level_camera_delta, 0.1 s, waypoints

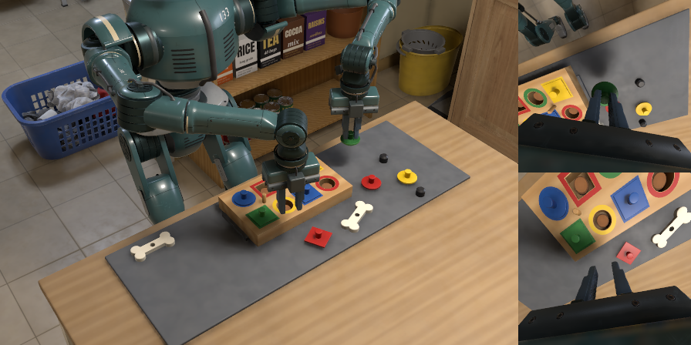R 51 955 1009, 0 100 1, 96 -1 28, 27. L 209 959 1269, 1 100 0, 100 -1 4, 15. Base. Camera 1073, -1 65 76, 100 2 0

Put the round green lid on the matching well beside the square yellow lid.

R479528443499486501500 L407501451500500500493 B499499500
